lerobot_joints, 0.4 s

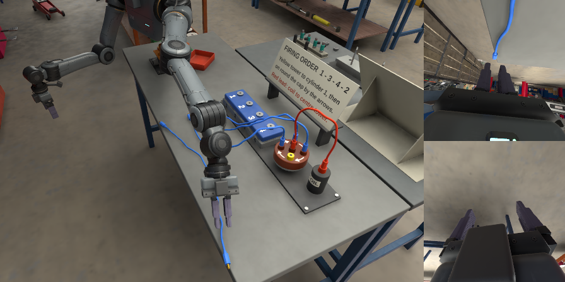R joints 26 -3 -6 73 2 -100 5, 576 -188 672, 0 0 -100, 0 -100 0, 94. L joints 86 45 104 32 39 -11 -110, 457 944 876, 41 59 -70, -83 56 -3, 20. Torso joints 299. Base. Camera 745 1220 1553, -49 -54 -69, -74 67 0
{"right_j1.pos": 26.2, "right_j2.pos": -2.7, "right_j3.pos": -5.9, "right_j4.pos": 73.3, "right_j5.pos": 1.7, "right_j6.pos": -99.6, "right_j7.pos": 4.8, "right_grip.pos": 100, "left_j1.pos": 85.5, "left_j2.pos": 44.7, "left_j3.pos": 104.2, "left_j4.pos": 32.3, "left_j5.pos": 39.1, "left_j6.pos": -10.9, "left_j7.pos": -109.7, "left_grip.pos": 21, "t1.pos": 299.3, "forward.pos": 0.0, "left.pos": 0.0, "turn_left.pos": 0.0}

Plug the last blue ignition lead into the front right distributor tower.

{"right_j1.pos": 26.2, "right_j2.pos": -2.6, "right_j3.pos": -6.0, "right_j4.pos": 73.3, "right_j5.pos": 1.7, "right_j6.pos": -99.6, "right_j7.pos": 4.9, "right_grip.pos": 100, "left_j1.pos": 84.4, "left_j2.pos": 46.5, "left_j3.pos": 103.8, "left_j4.pos": 28.2, "left_j5.pos": 39.4, "left_j6.pos": -10.5, "left_j7.pos": -110.2, "left_grip.pos": 21, "t1.pos": 299.3, "forward.pos": 0.0, "left.pos": 0.0, "turn_left.pos": 0.0}
